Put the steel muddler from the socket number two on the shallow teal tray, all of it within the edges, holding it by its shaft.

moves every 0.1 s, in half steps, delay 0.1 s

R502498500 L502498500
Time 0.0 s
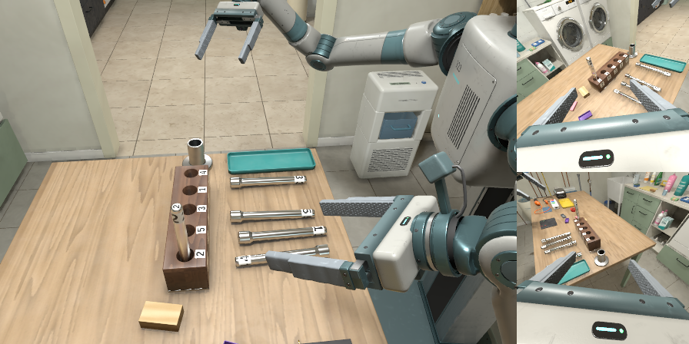C540 R475604491467552422412513546128e558626558 L515604339430551551562508578128e598640277

L492506504498498498500
L471518508498494494481
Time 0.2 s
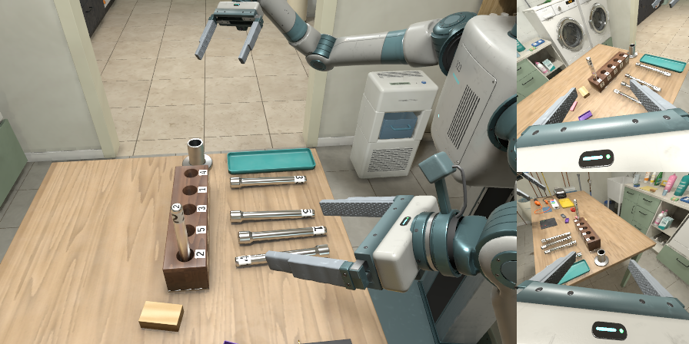C540 R475604491467553422412513546128e558626558 L515604339430551551562508578128e598640277

L447532517497486488500
L422544528495482482466
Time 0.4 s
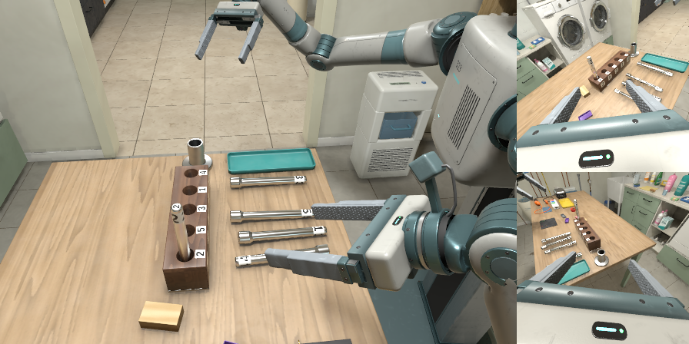C540 R475604491467553422412513546128e558626558 L513605340431553549561507579109e598640277

L412544537493478480500
L414540539493478480500e422428492
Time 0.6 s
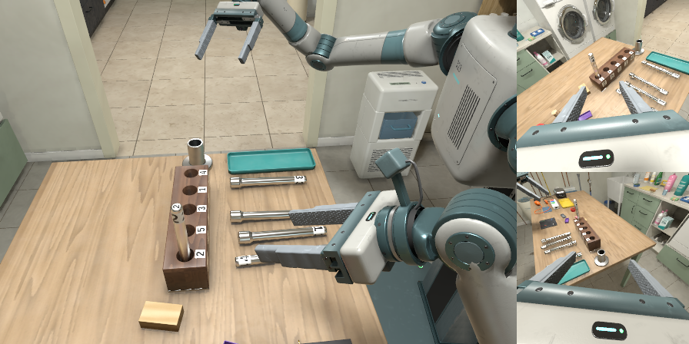C540 R475604491467553422412513546128e558626558 L506609342431557545557505582075e595635275

L420536540493478482477e403452515
R504498502 L419536544495476480500e373490549
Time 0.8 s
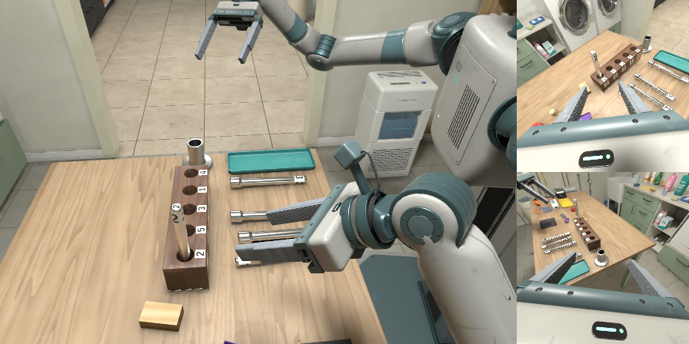C540 R474605491467553422412513546128e558626558 L498613345433563539552503585060e590628273

L413538549493474478500e354508574
L413540553493474476500e351512590
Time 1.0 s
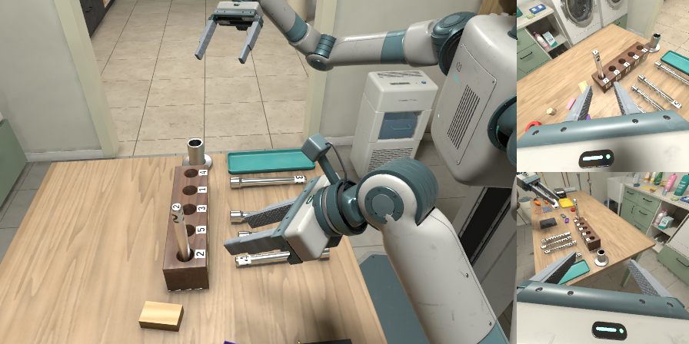C540 R475604491467553422412513546128e558626558 L492616348434567533546502589052e581626276

L421540550491474475500
L438540539491476477500
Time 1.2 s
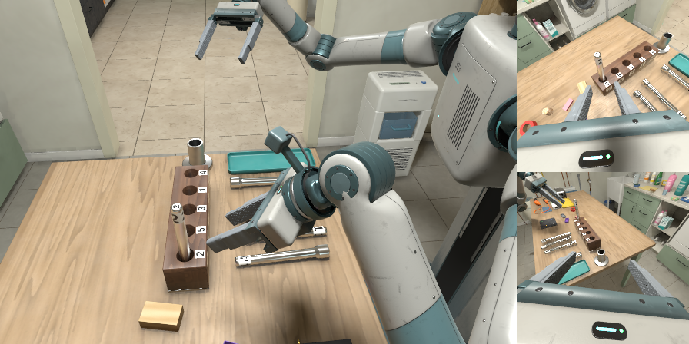C540 R474605491467553422412513546128e558626558 L484620353437573527540500592052e568627283

L456536526493480484500e433494548
L473526513495486490500
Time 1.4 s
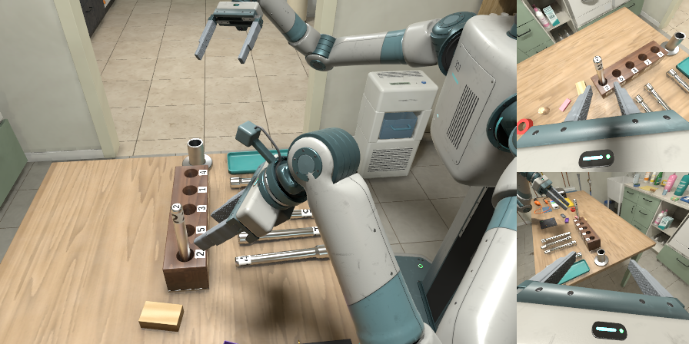C540 R474605491467553422412513546128e558626558 L479623356440577521534500594052e559627290

L488514505498492494500
hold
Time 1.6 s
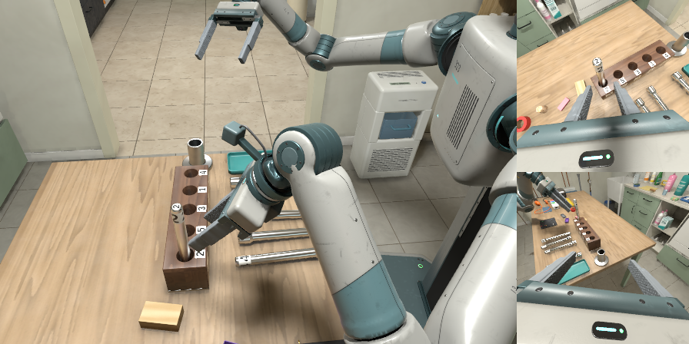C540 R475605491467553422412513546128e558626558 L476626357442580518530500595052e555626292

hold
hold
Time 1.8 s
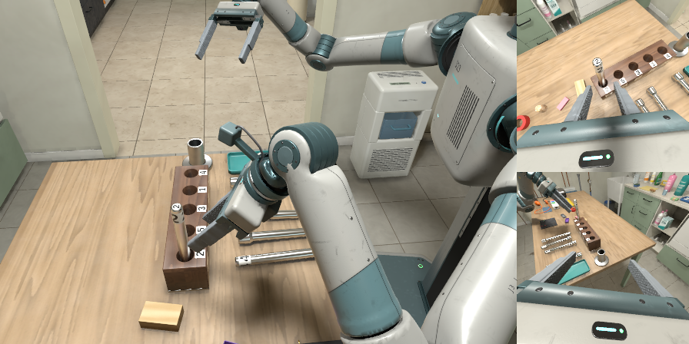C540 R475604491467553422412513546128e558626558 L476626357443580517529500596052e554626293

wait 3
L504496498
hold
hold
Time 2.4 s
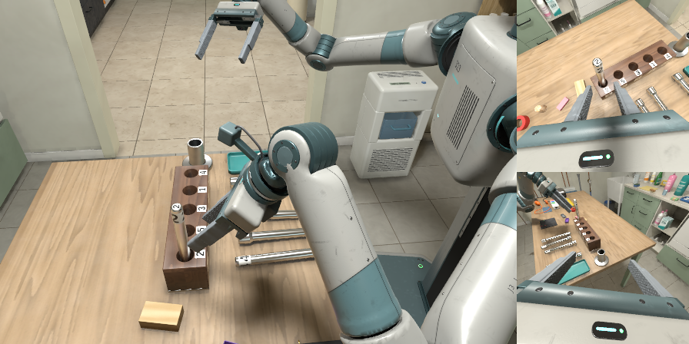C540 R475605491467553422412513546128e558626558 L476626357443580518529500596052e554626293

hold
L492514502
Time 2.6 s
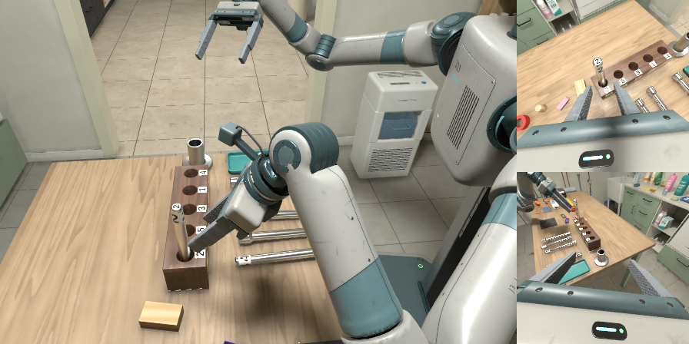C540 R475605491467553422412513546128e558626558 L476626357443580518529500596052e554626293

L480532505
L467550508
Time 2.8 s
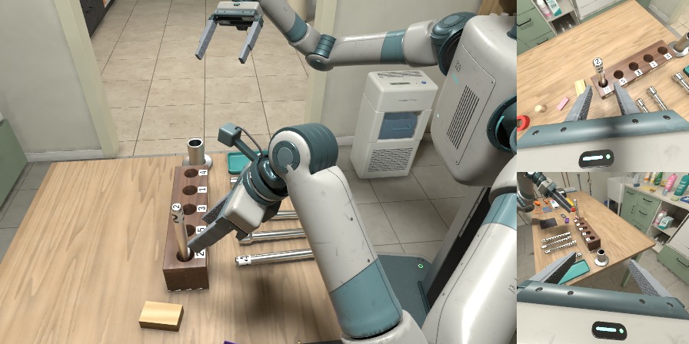C540 R475604491467553422412513546128e558626558 L476627357443580518529500596052e554626293

L461558510
L463554510
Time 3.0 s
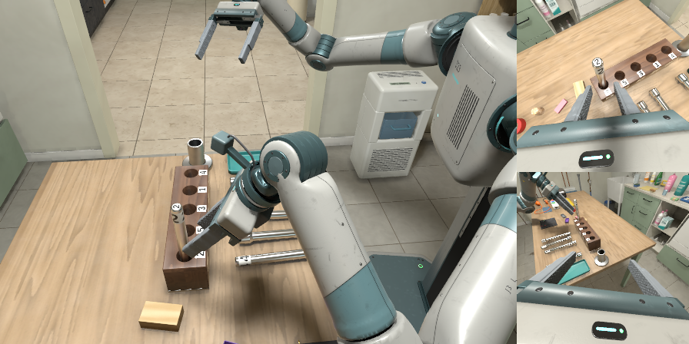C540 R475605491467553422412513546128e558626558 L472631358443580518529500596052e554628294

L469544510
L480528507
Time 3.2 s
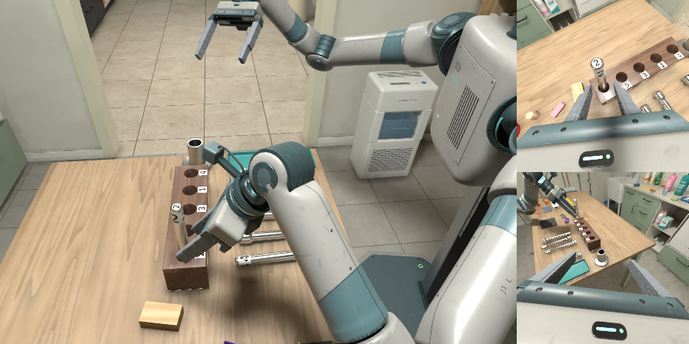C540 R475605491467553422412513546128e558626558 L469636359443580518529500596052e554631295

L490516505500500502460
L496506502500500502460
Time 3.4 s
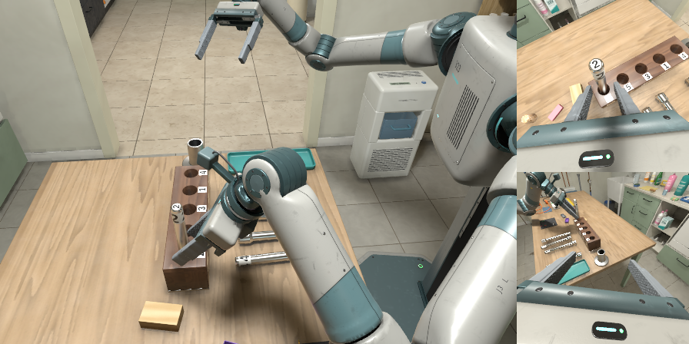C540 R475605491467553422412513546128e558626558 L467639359443580518529500596052e554632296

L500500500500500502460
L500496500500500500481
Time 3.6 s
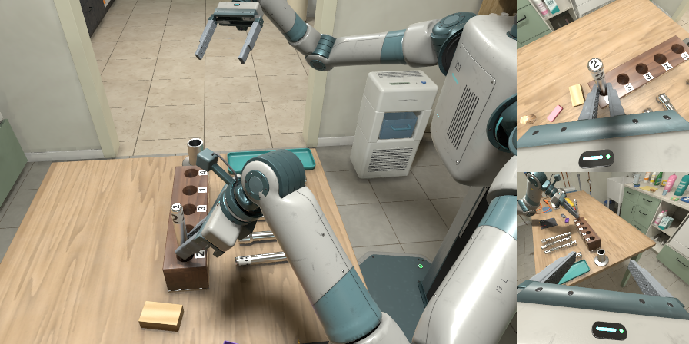C540 R475604491467553422412513546128e558626558 L467639359442580518529500596019e554633297

L500494500
L502480500500506500500
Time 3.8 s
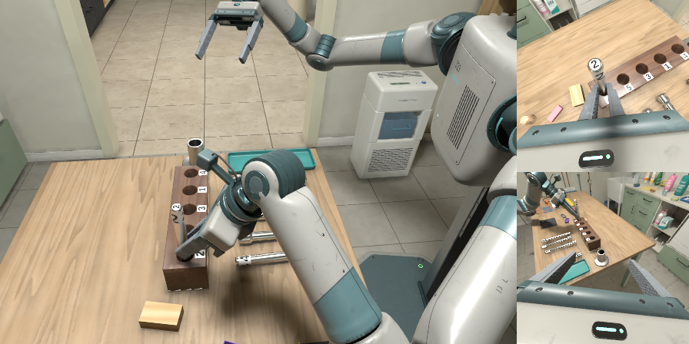C540 R475604491467553422412513546128e558626558 L467639359443580518529500596019e554633297

L502462500500512500500
L504438500500518502500
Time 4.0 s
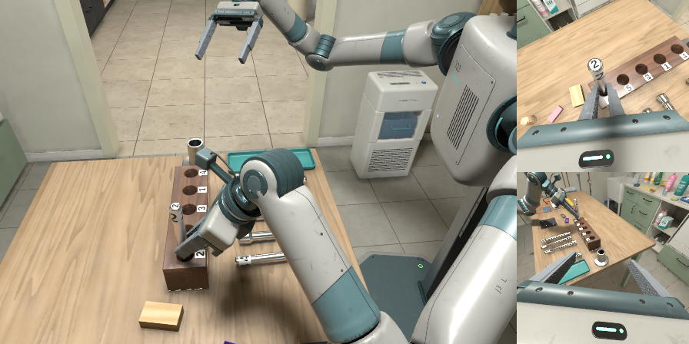C540 R474605491467553422412513546128e558626558 L467638359443580518531500595019e554632297

L504422500500524502500
L504412500500528502500
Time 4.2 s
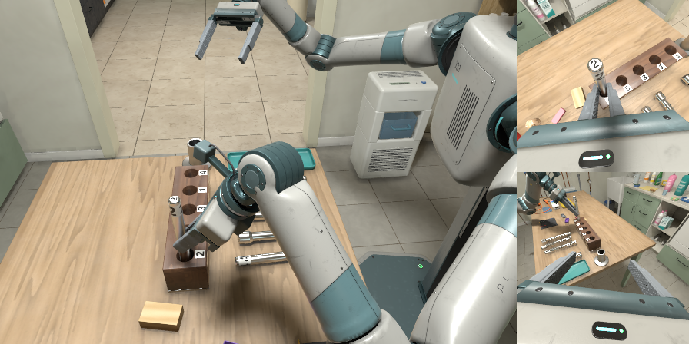C540 R475605491467553422412513546128e558626558 L467633359444580521536500593019e553630296

L502412500500528500500
L502422500500524500500
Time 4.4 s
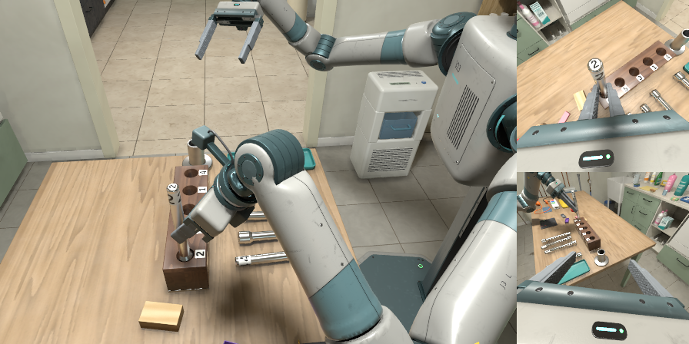C540 R475604491467553422412513546128e558626558 L467626359446580526543500590019e551626296

L502436500500520500500
L504458500
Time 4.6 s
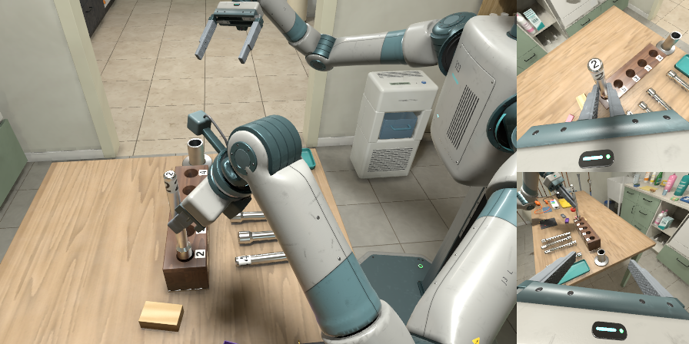C540 R475605491467553422412513546128e558626558 L467620359448580529549500587019e549622296

hold
hold
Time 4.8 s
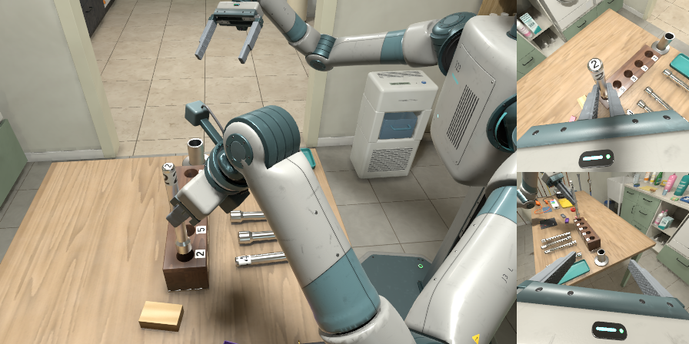C540 R475605491467553422412513546128e558626558 L467617359449580531552500585019e548620296

hold
hold
L507494510496506506500
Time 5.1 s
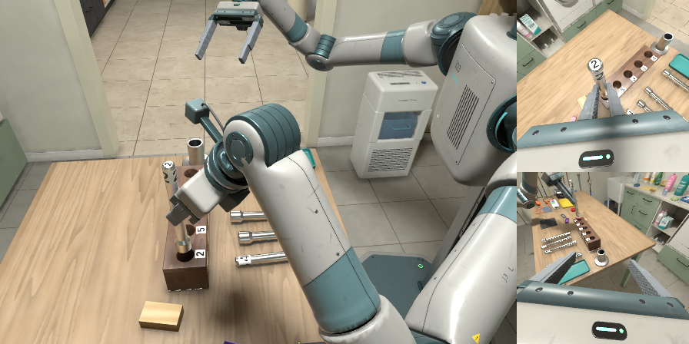C540 R475605491467553422412513546128e558626558 L467617359449580531553500585019e548619296

L515492521489512509500
L524490533483520513500
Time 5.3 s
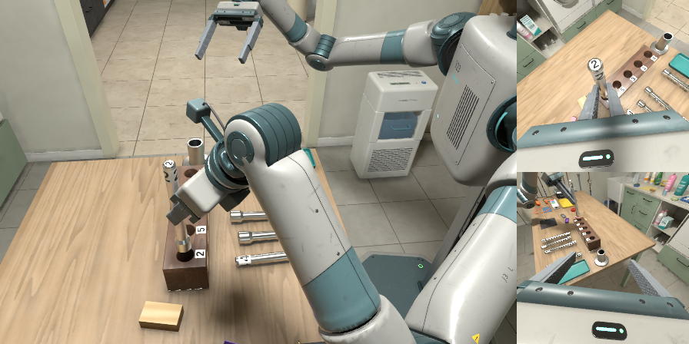C540 R475605491467553422412513546128e558626558 L467616360449580531554502584019e548619296

L530488544477526515500
L533490552475532517500
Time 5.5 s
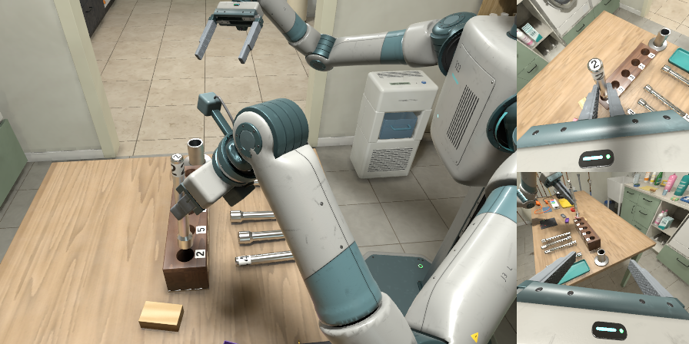C540 R475605491467553422412513546128e558626558 L469616363447579530558508581019e548619296

L535492558471534516500
L535492560471534518500e479476515
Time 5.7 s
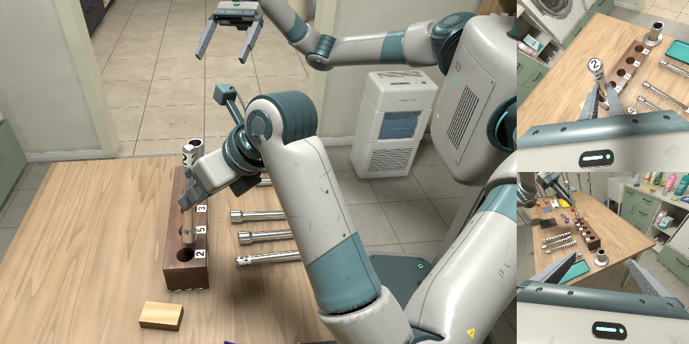C540 R475605491467553422412513546128e558626558 L472615367446579529565517574019e546618297

L535494562469534516500e479468509
L537496562469536516500e477470515
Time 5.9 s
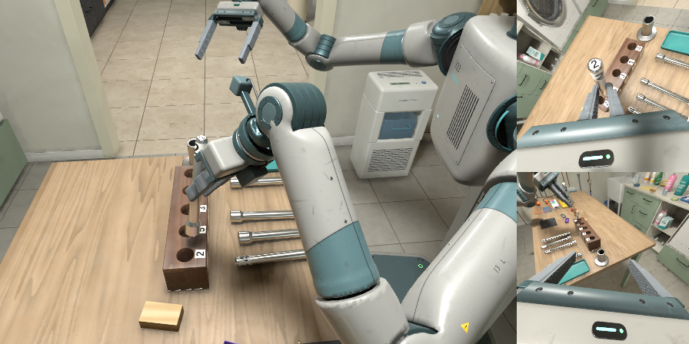C540 R475605491467553422412513546128e558626558 L474615372445579527570527566019e545617298

L536498564469536516500
L534500564467536516500e468480530
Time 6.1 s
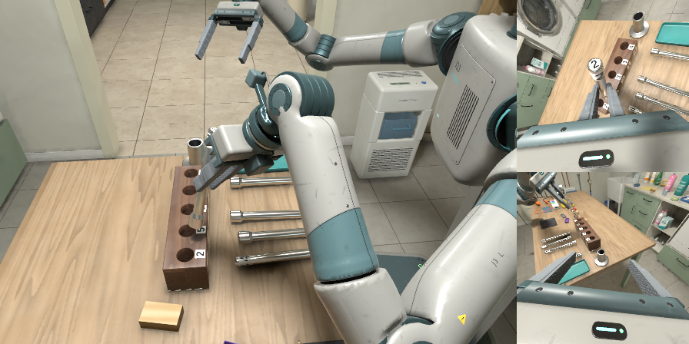C540 R475605491467553422412513546128e558626558 L477615377444579525575536555019e543614299

L532500566467534516500e469464524
L532502564467534516500e468462528
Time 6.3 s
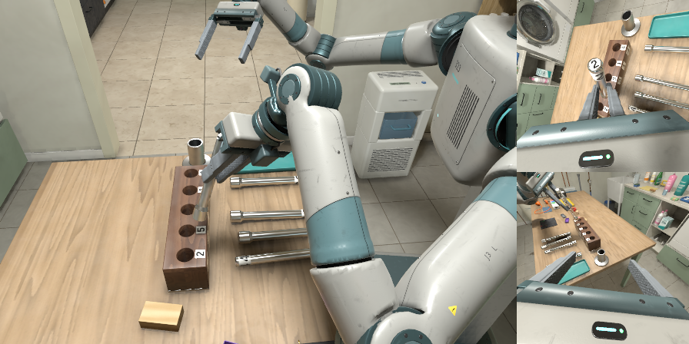C540 R475605491467553422412513546128e558626558 L480615383443578524578544544019e541612301

L532504564467534516500e466466534
L532506566467534514500e464460538
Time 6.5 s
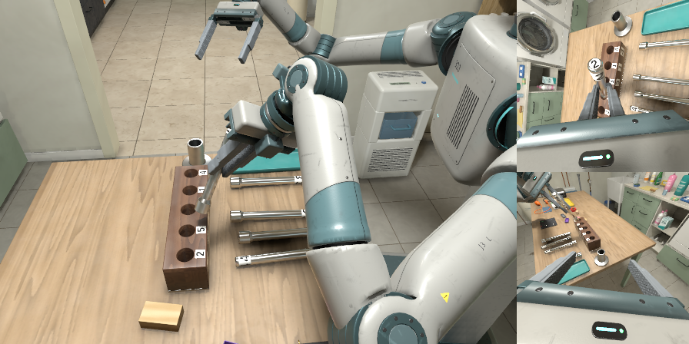C540 R475605491467553422412513546128e558626558 L482616388441578522580552532019e538609303

L532508564465534514500e464456540
L530508566465534512500e461454546
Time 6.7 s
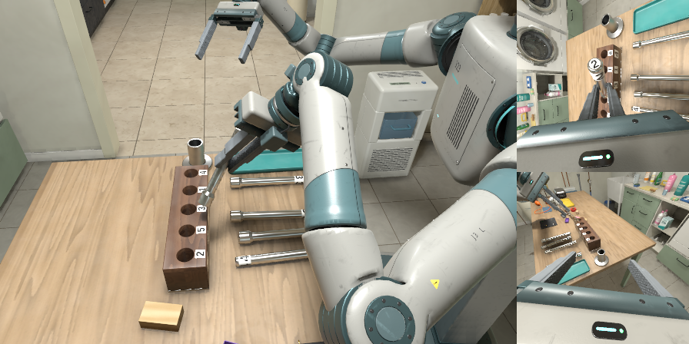C540 R475605491467553422412513546128e558626558 L484616393440577520580558519019e535606306

L532510566465534512500e463446546
L530512566465534512500e463442554
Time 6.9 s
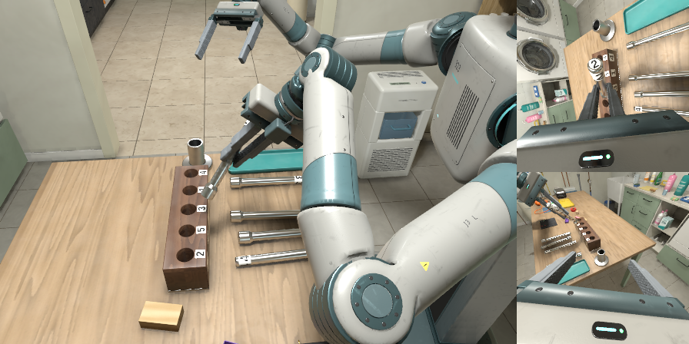C540 R475605491467553422412513546128e558626558 L487617399439577518579562505019e532602309

L530514566465534512500e465436554
L530516566463534512500e463434560
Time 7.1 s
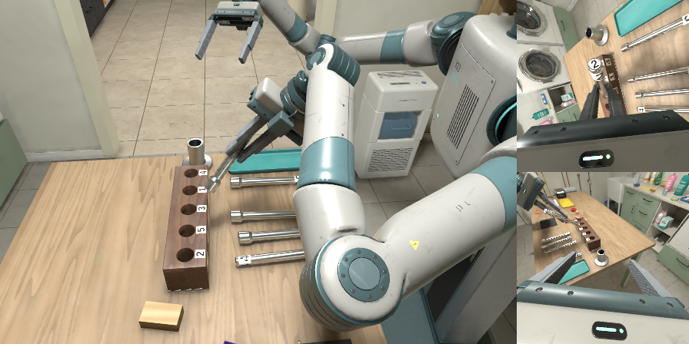C540 R475605491467553422412513546128e558626558 L489619405438577516576564491019e529597314

L530516566463532512500e464430564
L528518564463532510500e466442572
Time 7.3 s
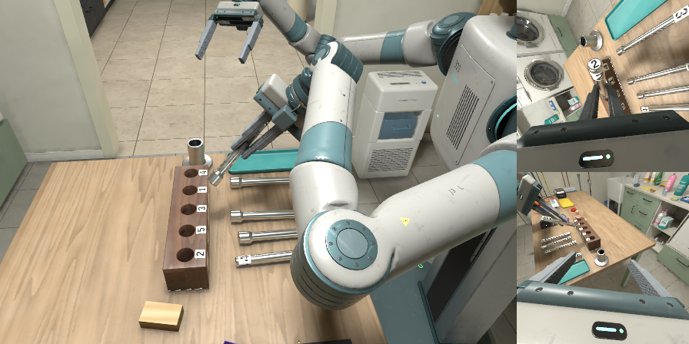C540 R475605491467553422412513546128e558626558 L491620410436576514572565477019e526592318

L528520564463532510500e469436580
L528522564463532508500e471440583
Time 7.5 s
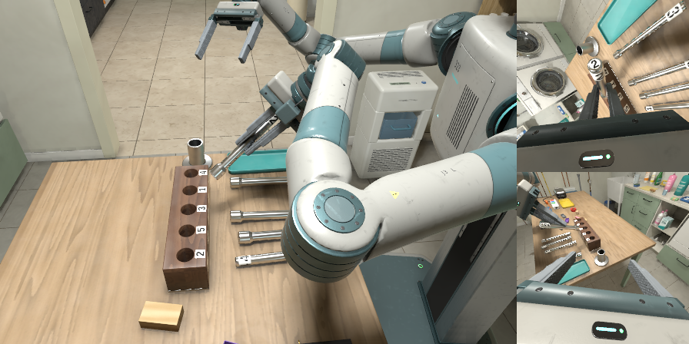C540 R475604491467552421412513546128e558626558 L493622416435575511568564464019e523586324

L528524564463532510500e475442593
L528524564461532508500e478434597
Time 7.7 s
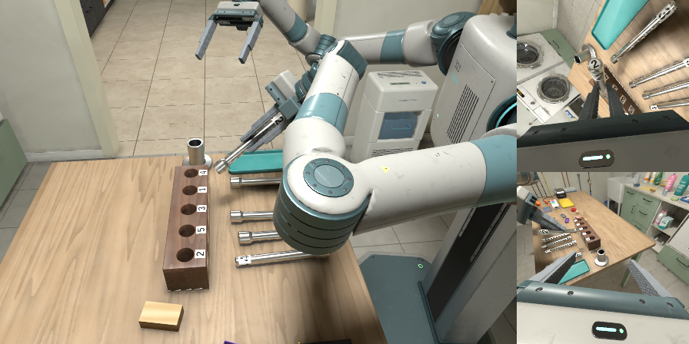C540 R475605491467552421412513546128e558626558 L496624421434575509562561451019e520581331

L528528564461532508500e482442603
L527530562461530508500e484456605
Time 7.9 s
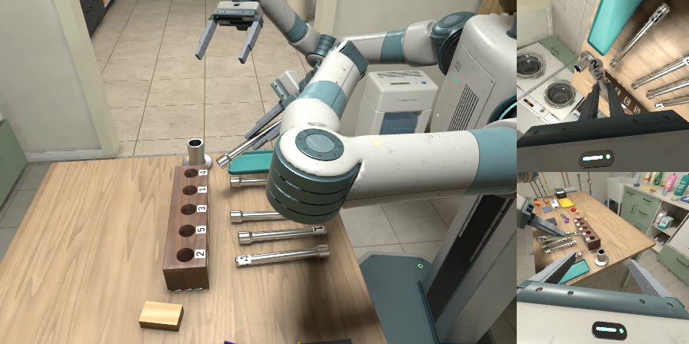C540 R475605491467552422412513546128e558626558 L498627427433574507556556439019e518576339

L527532562462530506500e490456610
L527536560462530506500e496452612
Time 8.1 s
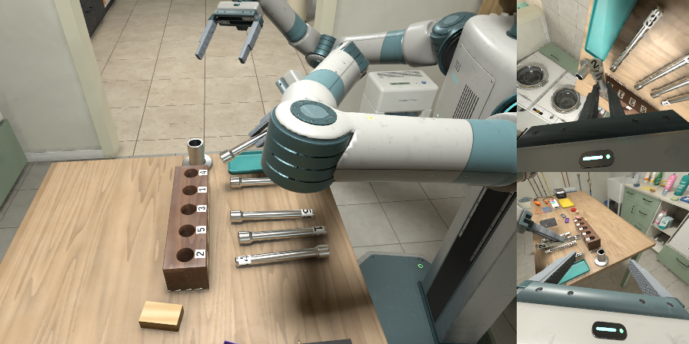C540 R475605491467552421412513546128e558626558 L500629432432573505549550429019e517571348

L527536560460530506500e498460612
L525540557460530504500e500478608
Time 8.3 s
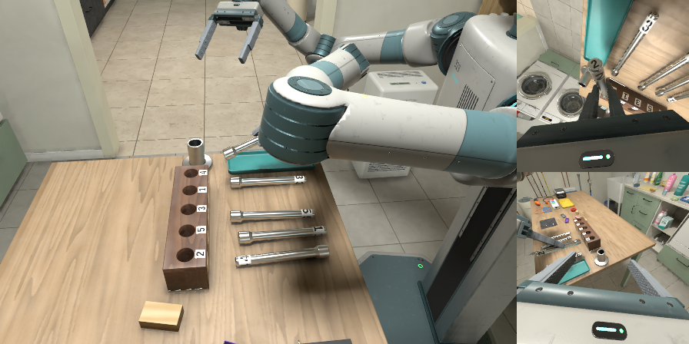C540 R475605491467552421412513546128e558626558 L502633437431573502542542419019e516567357

L525544555460530504500
L523548551460530504500
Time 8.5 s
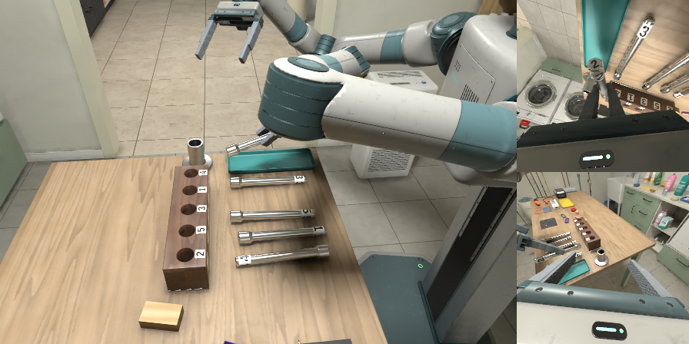C540 R475605491467552421412513546128e558626558 L504636442431572500534532412019e516565366

L521550547460530504500
L520548541464528502500
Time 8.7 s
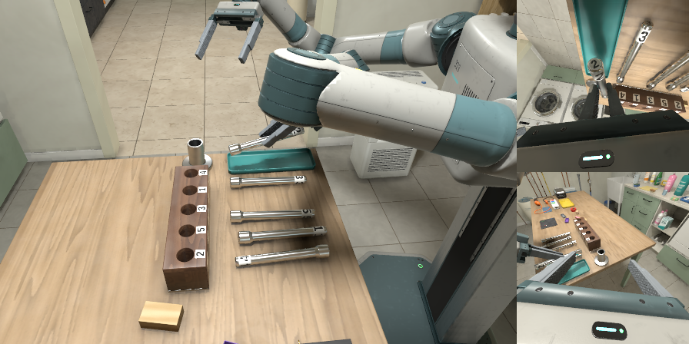C540 R475605491467552421412513546128e558626558 L505640447430571497526522406019e516565375

L516546533468524500500
L513538523474518501500
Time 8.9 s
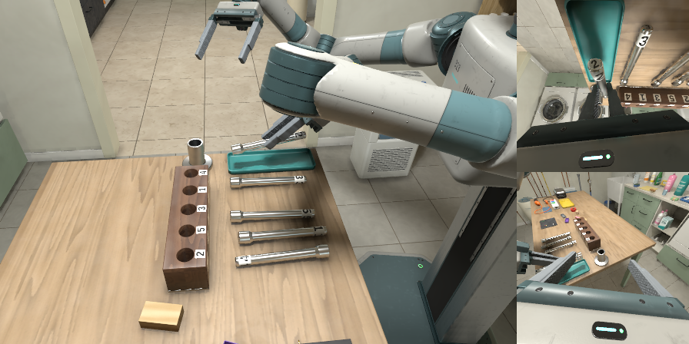C540 R475605491467552421412513546128e558626558 L507645450429570495518512402019e517566383

L511530515480514501500
L508516508488508501500
